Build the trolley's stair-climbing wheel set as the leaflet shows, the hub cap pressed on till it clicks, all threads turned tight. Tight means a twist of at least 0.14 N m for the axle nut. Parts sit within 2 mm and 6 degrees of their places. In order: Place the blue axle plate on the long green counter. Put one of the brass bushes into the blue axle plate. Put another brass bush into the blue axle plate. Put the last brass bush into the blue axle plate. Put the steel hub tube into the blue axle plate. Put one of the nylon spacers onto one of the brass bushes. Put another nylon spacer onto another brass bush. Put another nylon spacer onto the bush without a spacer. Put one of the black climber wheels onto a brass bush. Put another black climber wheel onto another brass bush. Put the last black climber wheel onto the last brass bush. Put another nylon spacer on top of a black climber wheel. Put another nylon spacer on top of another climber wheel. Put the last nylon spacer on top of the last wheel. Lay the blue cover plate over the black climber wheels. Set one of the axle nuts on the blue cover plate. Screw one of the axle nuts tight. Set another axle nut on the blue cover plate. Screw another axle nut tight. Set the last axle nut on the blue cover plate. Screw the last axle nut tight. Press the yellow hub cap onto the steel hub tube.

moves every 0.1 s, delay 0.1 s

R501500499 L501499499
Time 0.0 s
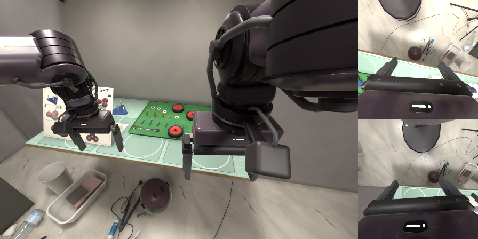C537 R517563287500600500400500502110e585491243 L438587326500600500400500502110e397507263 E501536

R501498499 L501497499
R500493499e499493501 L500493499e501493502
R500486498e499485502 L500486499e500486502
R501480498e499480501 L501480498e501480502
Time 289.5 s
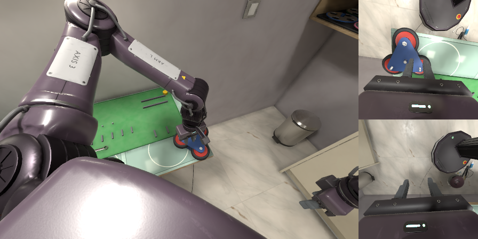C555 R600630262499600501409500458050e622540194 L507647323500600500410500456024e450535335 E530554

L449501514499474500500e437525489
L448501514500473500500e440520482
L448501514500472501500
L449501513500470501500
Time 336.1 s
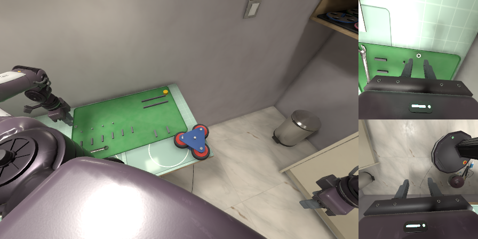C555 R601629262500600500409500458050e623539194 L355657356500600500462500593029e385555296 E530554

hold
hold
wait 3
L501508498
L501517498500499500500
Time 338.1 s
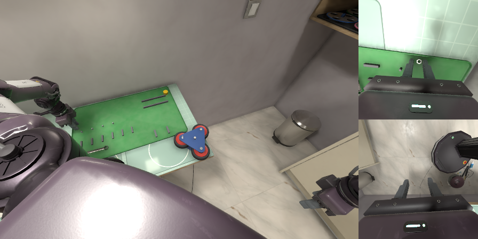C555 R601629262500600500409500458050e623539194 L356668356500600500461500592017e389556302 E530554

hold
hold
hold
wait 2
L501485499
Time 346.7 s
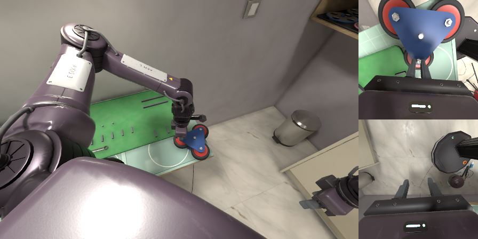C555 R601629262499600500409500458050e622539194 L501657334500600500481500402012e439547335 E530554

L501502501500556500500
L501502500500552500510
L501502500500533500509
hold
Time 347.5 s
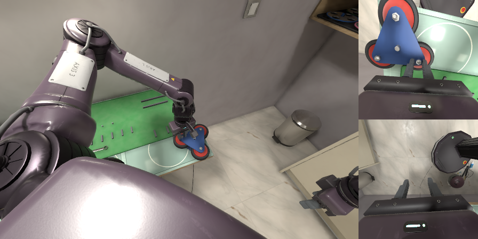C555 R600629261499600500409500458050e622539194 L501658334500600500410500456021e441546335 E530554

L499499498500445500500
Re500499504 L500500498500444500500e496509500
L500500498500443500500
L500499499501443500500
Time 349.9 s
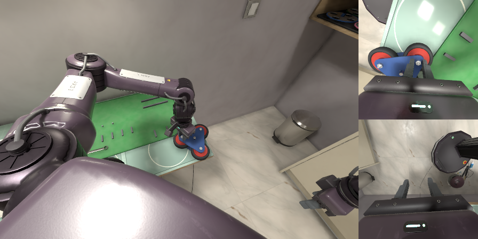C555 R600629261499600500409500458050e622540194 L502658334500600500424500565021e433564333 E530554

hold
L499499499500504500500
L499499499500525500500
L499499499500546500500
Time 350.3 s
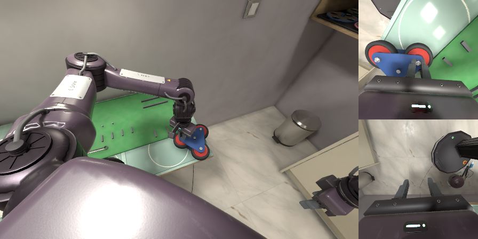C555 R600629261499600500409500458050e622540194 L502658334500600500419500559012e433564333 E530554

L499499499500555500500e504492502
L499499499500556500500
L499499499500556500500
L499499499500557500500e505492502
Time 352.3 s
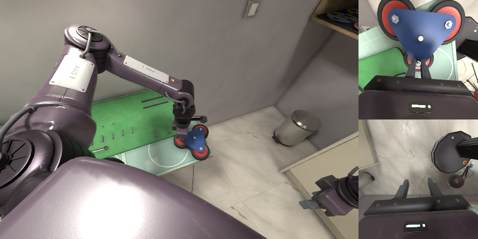C555 R600630261499600500409500458050e622540194 L502659334500600500481500402012e440548336 E530554

L500499499500556500500
L500499499500552500500
L500499499500532500500
L500499499500511500500
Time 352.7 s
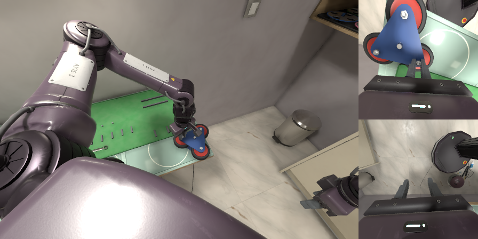C555 R600629261499600500409500458050e622539194 L502658334500600501414500449012e441546336 E530554

hold
hold
L500499499500500500510
L500499499500500500509
hold
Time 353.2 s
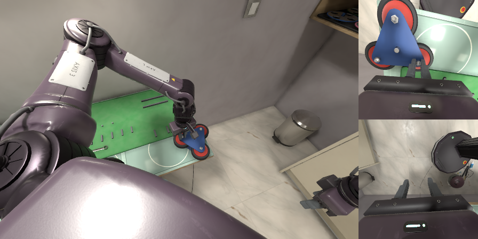C555 R600629261499600500409500458050e622539194 L502658334500600500409500458012e442545335 E530554

hold
L498500499500496500500
L498500499500475500500
L498500499500454500500
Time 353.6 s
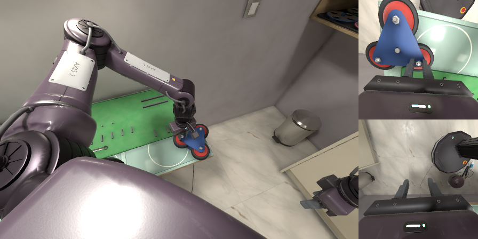C555 R600629261499600500409500458050e622539194 L502658334500600500410500456021e441546336 E530554

L499500500500445500500
L499499500500444499500
L499499499500444499500e496507500
L499500499500444500500
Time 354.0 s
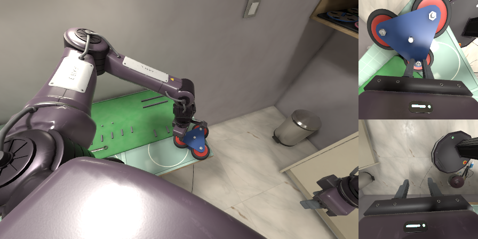C555 R600629261499600500409500458050e622539194 L502658334500600500467500405021e438551335 E530554

L500500500500443500500
L499500499500443500500
L499499499500444500500
L499499499500444500500
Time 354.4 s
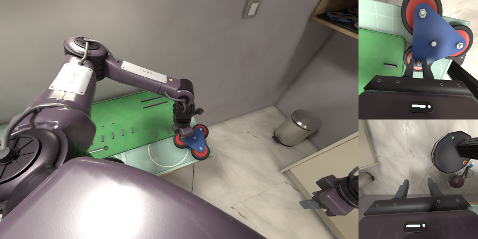C555 R600629261499600500409500458050e622540194 L502659334500600500552500414021e436555335 E530554

L499500500500444500500e499508499
L499500500500444500500
L499499499500443500500
L499499499500443500500e500507499
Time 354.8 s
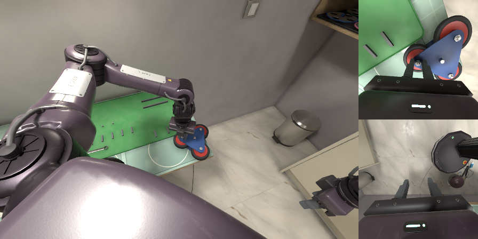C555 R600630261499600500409500458050e622540194 L502659334500600500599500484021e434559334 E530554

L499500499500444500500
L499500499500444500500
L499500500500444501500
L499499500500444500500e502507499
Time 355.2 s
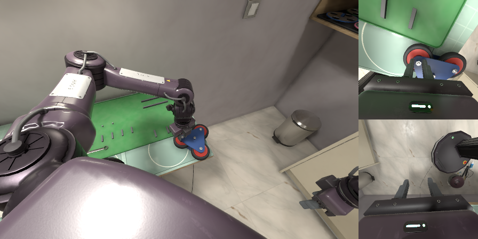C555 R600630261499600500409500458050e622540194 L502659334500600500575500566021e433563333 E530554

L499499499500443500500
L500499499500443500500e503499501
L499500499500444500500e505495502
L499499499500444500500
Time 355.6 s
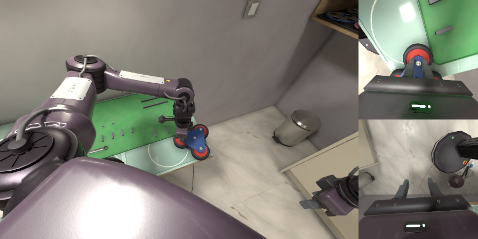C555 R600629261499600500409500458050e622540194 L502659334500600500498500600021e433565333 E530554

L499499499500444500500e501501500
L499500500500447500479e503498501
L500500500500468500500
L500499499500489500500
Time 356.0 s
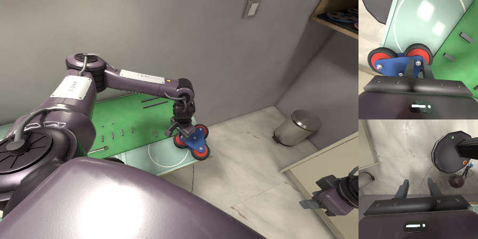C555 R600630261499600501409500458050e622540194 L502659334500600500424500565021e433564333 E530554

L499499499
hold
hold
L499499499500505500500
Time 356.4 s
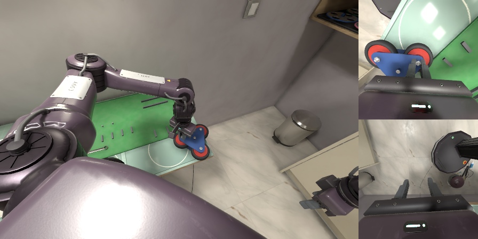C555 R600629261499600500409500458050e622540194 L502659334500600500418500557012e433564333 E530554

L499499499500525500500
L499499499500546500500
L499499499500555500500e503493502
L499499499500556500500
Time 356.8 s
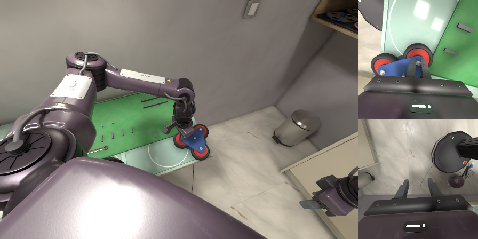C555 R600629261499600500409500458050e622540194 L502659334500600500454500589012e433563333 E530554

L499499499500556500500e504492502
L499499499500556500500
L499499499500556500500e505491502
L499499499500557500500
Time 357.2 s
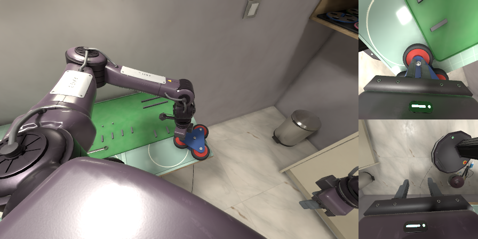C555 R600630261499600500409500458050e622540194 L502659334500600500538500593012e434560334 E530554

L499499499500557500500
L499499499500556500500e505491502
L499499499500556500500
L499499499500556500500e507489502
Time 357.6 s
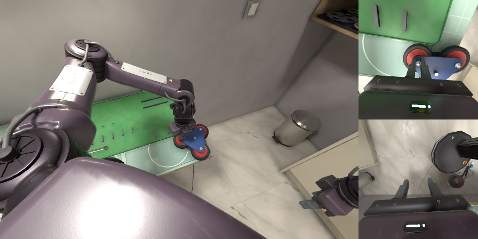C555 R600630261499600500409500458050e622539194 L502659334500600500595500530012e436556335 E530554

L499499499500556500500
L499499499500557500500
L499499499500557500500
L500499499500556500500e509489501
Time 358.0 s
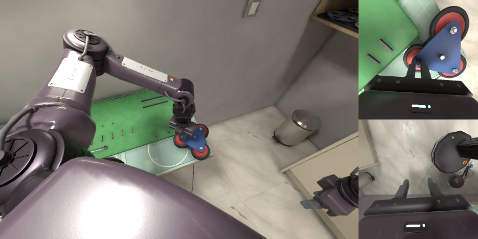C555 R600629261499600500409500458050e622539194 L502658333500600500584500446012e438551335 E530554

Re500496504 L500499499500556500500e506494502
L500499499500556500500
L499499500500556500500e502501500
Re500499503 L499499500500557500500
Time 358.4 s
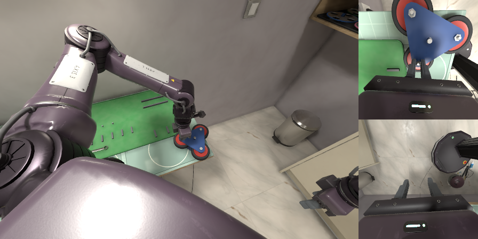C555 R600629261499600500409500458050e622539194 L502659333500600500514500401012e440548335 E530554

L499499500500557500500e502500500
L500499499500556500500e499505501
Re501498503 L499499499500556500500
L499500500500553500510
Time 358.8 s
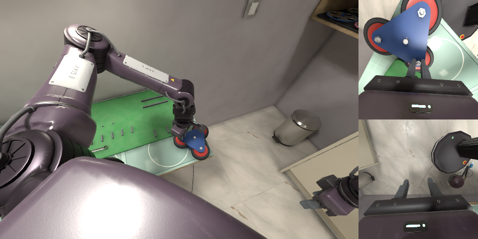C555 R600630261499600500409500458050e622540194 L502659333500600500433500426012e440549335 E530554

L499499500500532500509
L499499500500510500500
hold
L499500499500496500500
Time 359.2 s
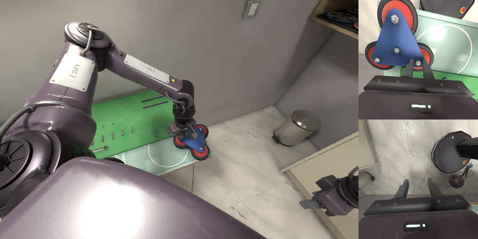C555 R600630262499600500409500458050e622540194 L502659334500600500409500458021e441547336 E530554

L499500499500476500500
L499499499500454500500
L499499500500445500500
L499500500500444500500
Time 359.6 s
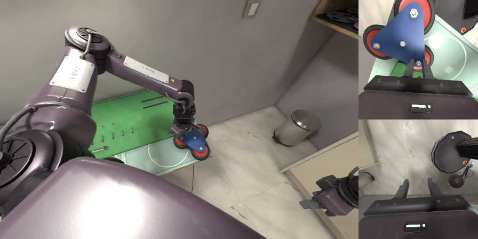C555 R600630261499600500409500458050e622540194 L502659334500600500439500421021e440549336 E530554

L499500499500444500500e497508500
L499499499500444500500
L499499499501443500500
L499499500501443500500
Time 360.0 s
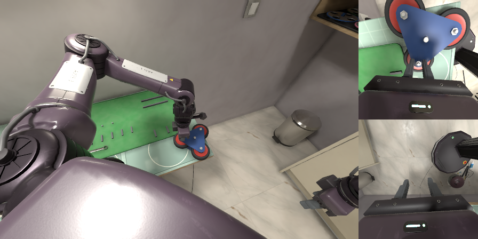C555 R600629261499600500409500458050e622539194 L502658334499600500521500402021e437553335 E530554

L499500499500444500500
L500500499500444499500e498507499
L499500499500444500500
L499499500500443500500
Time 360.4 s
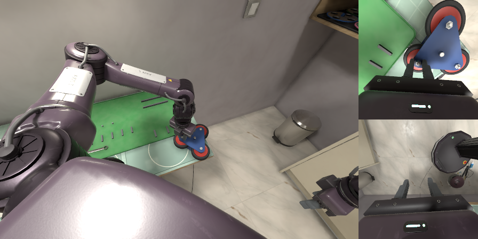C555 R600629261499600500409500458050e622540194 L502659334500600500588500453021e435558334 E530554

L499500500500443500500
L499499499500444500500
L499499499500444500500e500506499
L499500499501444500500
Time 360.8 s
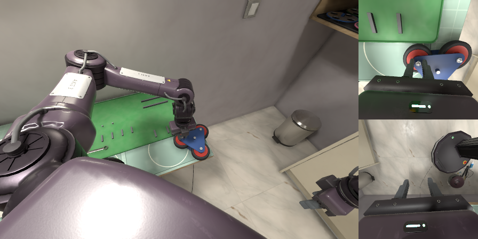C555 R600629261499600500409500458050e622540194 L502659333500600500593500538021e433562334 E530554

L500500500501444500500
L499500499500443500500
L499499499500443500500e502503500
L499499499500444500500e503495502
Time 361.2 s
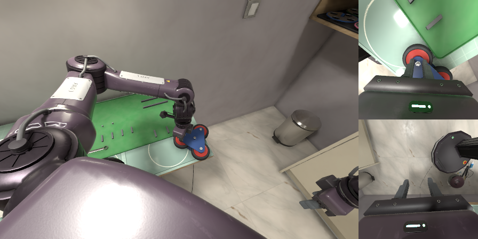C555 R600630261499600500409500458050e622540194 L502659334500600500530500595021e432565333 E530554

L500499499500444500500
L500500500500444500500e501502500
L499500500500443499500e502496501
L499499499500447499479
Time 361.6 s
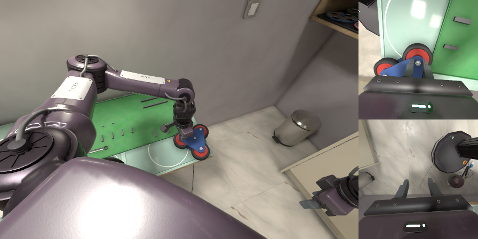C555 R600629261499600500409500458050e622540194 L502659334500600500447499585021e433565333 E530554

L499499499500468500500
L499500499500490500500
hold
L499499500500500500500
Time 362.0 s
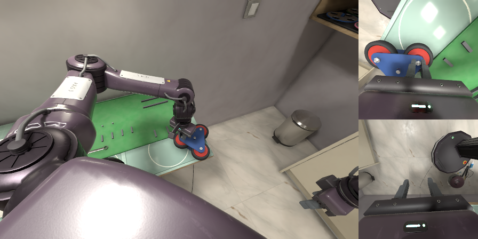C555 R600629261499600500409500458050e622540194 L502659334500600500418500558013e433565333 E530554

hold
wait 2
L499499500500524500500
L499500500500548500500
L499500500500556500500e504490503
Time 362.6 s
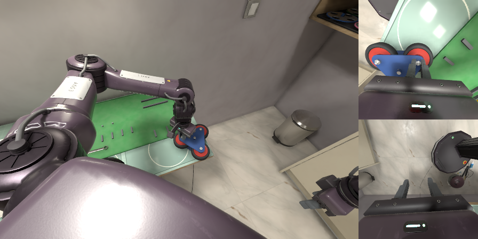C555 R600629261499600500409500458050e622540194 L502659334500600500428500569012e433565333 E530554

L499500500500556500500
L499500500500556500500
L499500500500557500500
L499500500500557500500e505492502
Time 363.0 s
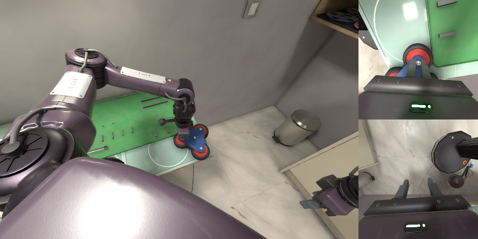C555 R600629262499600500409500458050e622539194 L502659334500600500506500600012e434561334 E530554

L499500500501556500500
L499500500501556500500
L499500500500556500500e506491502
L499500500500557500500
